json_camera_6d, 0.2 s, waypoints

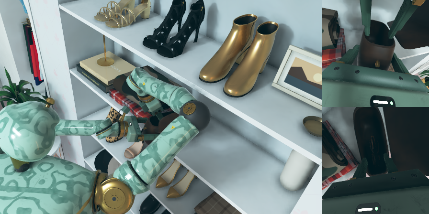R -1 44 1170, 37 68 64, 36 53 -77, 48. L -27 89 1194, 93 2 38, 29 61 -74, 89. Camera 2071, 6 -78 -62
{"right": {"position": [-0.001, 0.044, 1.170], "rotation": [0.858, -0.512, 0.047, 0.359, 0.531, -0.768], "gripper": 0.048}, "left": {"position": [-0.027, 0.089, 1.194], "rotation": [0.247, -0.792, -0.557, 0.286, 0.609, -0.739], "gripper": 0.089}}

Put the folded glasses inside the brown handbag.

{"right": {"position": [-0.015, 0.029, 1.149], "rotation": [0.827, -0.562, 0.010, 0.370, 0.532, -0.761], "gripper": 0.048}, "left": {"position": [-0.027, 0.089, 1.194], "rotation": [0.247, -0.793, -0.558, 0.286, 0.609, -0.740], "gripper": 0.086}}
